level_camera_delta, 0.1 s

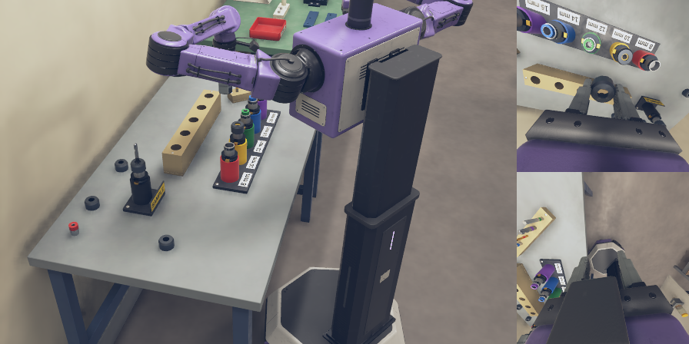R 350 852 1994, 0 100 0, 100 0 -1, 54. L -89 873 1617, 0 100 -1, -13 -1 -99, 41. Base. Camera 1125, 1 60 80, 100 -1 0

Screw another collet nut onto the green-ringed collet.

R500500500500500500500 L546533533501485500490 B500500500
